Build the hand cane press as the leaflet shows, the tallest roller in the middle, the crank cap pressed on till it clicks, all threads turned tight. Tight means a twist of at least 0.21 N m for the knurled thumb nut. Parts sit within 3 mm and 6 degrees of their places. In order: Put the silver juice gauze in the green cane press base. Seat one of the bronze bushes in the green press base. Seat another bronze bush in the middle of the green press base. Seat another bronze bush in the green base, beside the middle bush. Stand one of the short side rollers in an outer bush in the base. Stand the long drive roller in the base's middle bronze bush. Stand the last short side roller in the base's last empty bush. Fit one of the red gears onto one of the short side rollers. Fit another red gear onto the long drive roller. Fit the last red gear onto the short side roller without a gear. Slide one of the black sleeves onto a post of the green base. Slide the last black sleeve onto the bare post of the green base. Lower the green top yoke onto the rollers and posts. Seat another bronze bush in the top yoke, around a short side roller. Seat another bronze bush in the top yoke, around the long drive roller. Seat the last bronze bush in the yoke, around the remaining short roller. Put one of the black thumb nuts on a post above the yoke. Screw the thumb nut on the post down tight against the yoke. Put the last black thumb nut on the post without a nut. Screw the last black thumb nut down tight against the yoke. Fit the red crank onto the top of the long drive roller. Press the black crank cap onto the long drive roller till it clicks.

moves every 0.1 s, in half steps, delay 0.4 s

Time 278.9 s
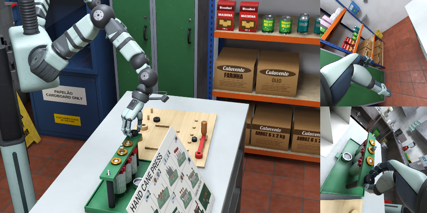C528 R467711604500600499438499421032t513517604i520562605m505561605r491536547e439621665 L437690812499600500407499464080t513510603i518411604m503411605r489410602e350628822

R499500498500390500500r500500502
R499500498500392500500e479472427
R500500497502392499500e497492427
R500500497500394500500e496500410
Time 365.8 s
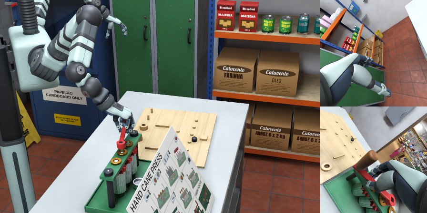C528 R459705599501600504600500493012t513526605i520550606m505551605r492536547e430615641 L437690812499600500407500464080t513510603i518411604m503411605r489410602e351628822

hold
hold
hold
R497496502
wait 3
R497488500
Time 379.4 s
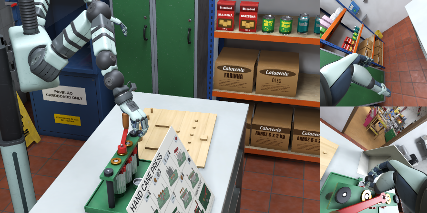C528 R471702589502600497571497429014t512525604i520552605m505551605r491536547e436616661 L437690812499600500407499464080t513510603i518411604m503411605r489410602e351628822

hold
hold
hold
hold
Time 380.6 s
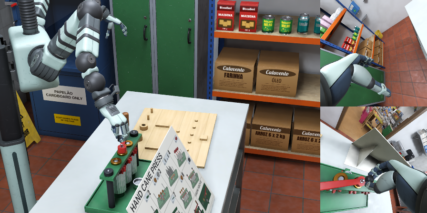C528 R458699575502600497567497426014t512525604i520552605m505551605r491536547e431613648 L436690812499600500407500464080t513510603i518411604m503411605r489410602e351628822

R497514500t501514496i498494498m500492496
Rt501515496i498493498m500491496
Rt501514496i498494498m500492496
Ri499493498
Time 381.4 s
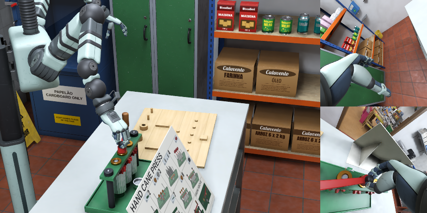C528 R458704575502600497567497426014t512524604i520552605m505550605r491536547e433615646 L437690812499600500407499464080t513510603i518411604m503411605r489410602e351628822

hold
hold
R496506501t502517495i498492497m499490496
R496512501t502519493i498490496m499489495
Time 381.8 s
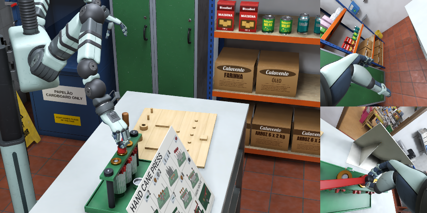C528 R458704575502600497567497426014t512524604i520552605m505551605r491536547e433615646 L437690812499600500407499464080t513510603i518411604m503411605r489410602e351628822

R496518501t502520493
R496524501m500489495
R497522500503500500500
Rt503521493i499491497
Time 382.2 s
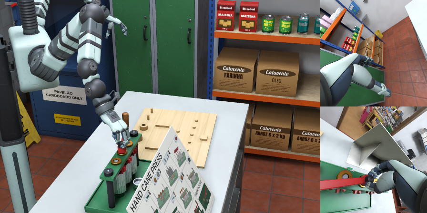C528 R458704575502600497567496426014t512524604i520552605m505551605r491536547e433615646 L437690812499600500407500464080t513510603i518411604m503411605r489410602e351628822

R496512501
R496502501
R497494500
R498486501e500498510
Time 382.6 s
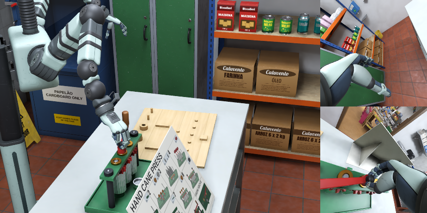C528 R458705575503600496567495426013t512525604i519552604m505550604r491536547e433616645 L436690813500600500407500464080t513510603i518411604m503411605r489410602e351628822

hold
hold
R496490501
hold
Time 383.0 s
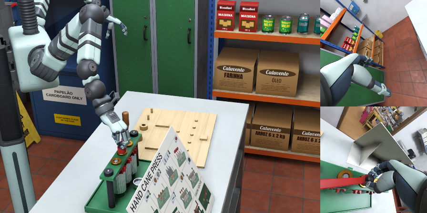C528 R458705575502600498567497426014t513525604i520552605m505551605r491536547e432615646 L437690812499600500407499464080t513510603i518411604m503411605r489410602e351628822

Rt501515495i499492498m500491496
R497490502t500505499i499497500m500497499
Rt500499500i500501500m500501500
hold
Ri500501499m500501499
Rt500500499i500501500
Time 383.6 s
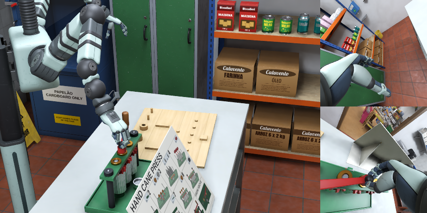C528 R458704575502600498567497426014t513525604i520552605m505551605r491536547e433615646 L437690812499600500407499464080t513510603i518411604m503411605r489410602e351628822

Rt500497500i500503500m500502500
Rt500493500i500507500m500508500r500499502
Rt500493500i500508500m500512499r501498505
Rt500495500m500508499r501498505
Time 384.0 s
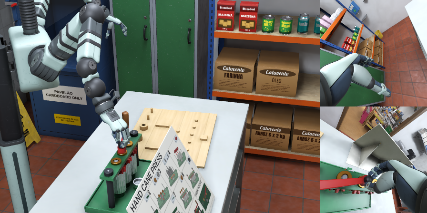C528 R458703576503600498567497426018t513523604i520554605m505553606r491536547e433615647 L436690812499600500407500464080t513510603i518411604m503411605r489410602e351628822

Ri500502500m500503500r501498506
Rr500499504
R497494500t500498500i500501500m500501500r500500503
R496468501t500495500i500505500m500505500
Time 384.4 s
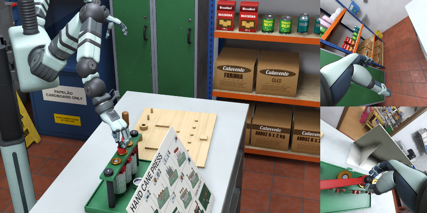C528 R458703576502600498567497426029t512518604i520560605m505560605r491535549e432615647 L437690812499600500407500464080t513510603i518411604m503411605r489410602e351628822

R492436506t500492500i500509500m500508500
R479416521t500489500i499511500m500510500
R465408537t500488500i499511500m500511500
R457408543t500488500i500511500m500511500
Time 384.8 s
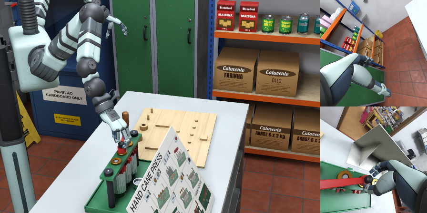C528 R458703576502600498567497426035t512516604i520563605m505563605r492534555e432615647 L437690812499600500407499464080t513510603i518411604m503411605r489410602e351628822

R459416542t500488500i500510500m500512500
R474448525t501489499i500510499m500512500
R490482507t501492499i500508499m500509500
hold
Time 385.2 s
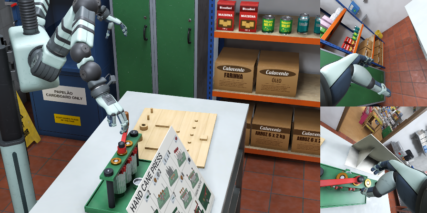C528 R454687580503600498567496426056t512505604i520574605m505574605r492534555e425607656 L437690812499600500407499464080t513510603i518411604m503411605r489410602e351628822

R502502496
Ri500501500
hold
hold
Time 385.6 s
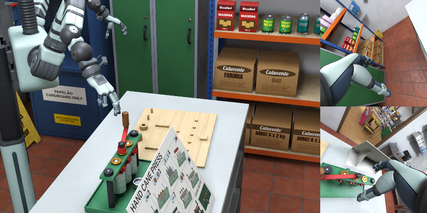C528 R448675586503600498567496426081t513492604i520587605m505588605r492534555e417602665 L436690813500600500407500464080t513510603i518411604m503411605r489410602e351628822

hold
hold
hold
hold
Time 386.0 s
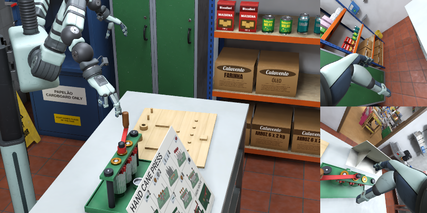C528 R449676585502600498567497426081t513490603i520589604m505589605r492534555e417602665 L437690812499600500407499464080t513510603i518411604m503411605r489410602e351628822

hold
hold
hold
hold
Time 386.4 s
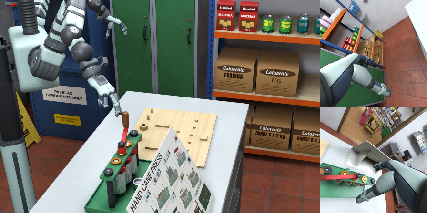C528 R449676586502600498567497426081t513490603i520589604m505589605r492534555e417602665 L436690812499600500407500464080t513510603i518411604m503411605r489410602e351628822

hold
hold
hold
hold
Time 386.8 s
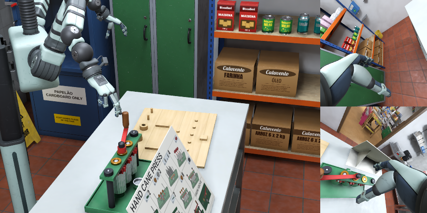C528 R449676586502600498567497426081t513490603i520589604m505589605r492534555e417602665 L436690812499600500407500464080t513510603i518411604m503411605r489410602e351628822

done
